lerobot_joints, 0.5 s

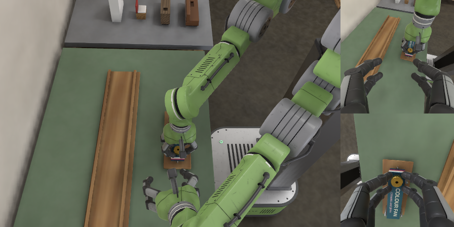R joints -51 23 56 6 32 -102 77, 422 220 65, 0 0 -100, 100 9 0, 18, tips 18 -17 146, 18 17 147, -18 17 147, -18 -21 148. L joints 47 4 82 9 110 -158 47, 458 383 201, 17 -69 -70, -97 -24 0, 67, tips 18 42 147, 18 -41 147, -18 -42 147, -18 42 146. Torso joints 748. Base. Camera 476 651 931, -3 -55 -84, -100 2 3
{"right_j1.pos": -50.7, "right_j2.pos": 22.7, "right_j3.pos": 56.1, "right_j4.pos": 5.9, "right_j5.pos": 31.8, "right_j6.pos": -102.1, "right_j7.pos": 77.1, "right_grip.pos": 15, "right_thumb_x.pos": 18.5, "right_thumb_y.pos": -17.2, "right_thumb_z.pos": 146.4, "right_index_x.pos": 18.4, "right_index_y.pos": 17.2, "right_index_z.pos": 146.5, "right_middle_x.pos": -18.4, "right_middle_y.pos": 17.3, "right_middle_z.pos": 146.9, "right_ring_x.pos": -18.4, "right_ring_y.pos": -21.2, "right_ring_z.pos": 147.7, "left_j1.pos": 46.9, "left_j2.pos": 4.0, "left_j3.pos": 82.1, "left_j4.pos": 8.6, "left_j5.pos": 110.3, "left_j6.pos": -158.0, "left_j7.pos": 47.4, "left_grip.pos": 53, "left_thumb_x.pos": 18.4, "left_thumb_y.pos": 41.8, "left_thumb_z.pos": 146.8, "left_index_x.pos": 18.4, "left_index_y.pos": -41.4, "left_index_z.pos": 146.7, "left_middle_x.pos": -18.4, "left_middle_y.pos": -41.8, "left_middle_z.pos": 146.5, "left_ring_x.pos": -18.4, "left_ring_y.pos": 41.6, "left_ring_z.pos": 146.5, "t1.pos": 747.8, "forward.pos": 0.0, "left.pos": 0.0, "turn_left.pos": 0.0}

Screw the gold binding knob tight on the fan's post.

{"right_j1.pos": -50.7, "right_j2.pos": 22.0, "right_j3.pos": 54.9, "right_j4.pos": 8.1, "right_j5.pos": 31.5, "right_j6.pos": -102.1, "right_j7.pos": 63.9, "right_grip.pos": 14, "right_thumb_x.pos": 17.9, "right_thumb_y.pos": -17.2, "right_thumb_z.pos": 147.2, "right_index_x.pos": 18.4, "right_index_y.pos": 17.1, "right_index_z.pos": 146.6, "right_middle_x.pos": -18.4, "right_middle_y.pos": 17.0, "right_middle_z.pos": 146.9, "right_ring_x.pos": -18.4, "right_ring_y.pos": -17.8, "right_ring_z.pos": 146.9, "left_j1.pos": 46.9, "left_j2.pos": 4.0, "left_j3.pos": 82.1, "left_j4.pos": 8.6, "left_j5.pos": 110.3, "left_j6.pos": -158.0, "left_j7.pos": 47.4, "left_grip.pos": 54, "left_thumb_x.pos": 18.4, "left_thumb_y.pos": 41.9, "left_thumb_z.pos": 146.8, "left_index_x.pos": 18.4, "left_index_y.pos": -41.7, "left_index_z.pos": 146.7, "left_middle_x.pos": -18.4, "left_middle_y.pos": -42.1, "left_middle_z.pos": 146.5, "left_ring_x.pos": -18.4, "left_ring_y.pos": 42.0, "left_ring_z.pos": 146.5, "t1.pos": 747.8, "forward.pos": 0.1, "left.pos": 0.0, "turn_left.pos": 0.0}
